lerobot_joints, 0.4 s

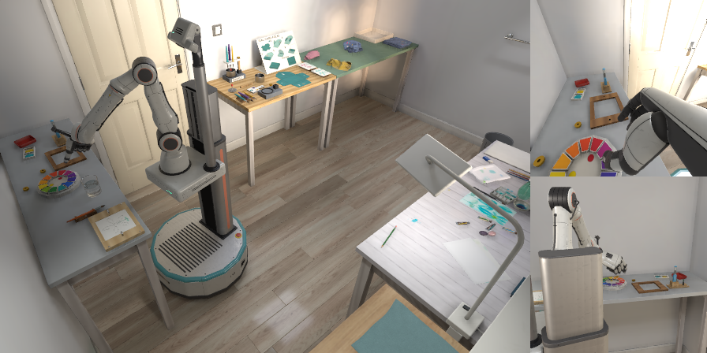R joints 30 1 132 124 -54 -1, 418 -396 149, 44 -38 -82, -65 -76 0, 48, tips 22 18 176, 21 114 178, 9 62 105, -14 57 93, -30 55 84. Torso joints 508. Base. Camera 835 1329 1196, -58 -51 -64, -66 75 0
{"j1.pos": 30.2, "j2.pos": 0.7, "j3.pos": 132.3, "j4.pos": 123.6, "j5.pos": -53.6, "j6.pos": -1.3, "grip.pos": 35, "thumb_x.pos": 21.7, "thumb_y.pos": 18.4, "thumb_z.pos": 176.3, "index_x.pos": 20.9, "index_y.pos": 114.3, "index_z.pos": 177.8, "middle_x.pos": 9.2, "middle_y.pos": 61.8, "middle_z.pos": 104.9, "ring_x.pos": -14.4, "ring_y.pos": 57.5, "ring_z.pos": 93.4, "little_x.pos": -30.1, "little_y.pos": 55.1, "little_z.pos": 84.0, "t1.pos": 508.2, "forward.pos": 0.0, "left.pos": 0.0, "turn_left.pos": 0.0}

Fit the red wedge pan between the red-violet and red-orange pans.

{"j1.pos": 28.3, "j2.pos": -5.7, "j3.pos": 137.9, "j4.pos": 125.7, "j5.pos": -56.1, "j6.pos": -1.3, "grip.pos": 35, "thumb_x.pos": 21.8, "thumb_y.pos": 18.5, "thumb_z.pos": 176.3, "index_x.pos": 20.9, "index_y.pos": 114.6, "index_z.pos": 177.8, "middle_x.pos": 9.2, "middle_y.pos": 61.9, "middle_z.pos": 104.9, "ring_x.pos": -14.4, "ring_y.pos": 57.4, "ring_z.pos": 92.8, "little_x.pos": -29.8, "little_y.pos": 55.0, "little_z.pos": 83.5, "t1.pos": 508.1, "forward.pos": 0.0, "left.pos": -0.1, "turn_left.pos": 0.0}
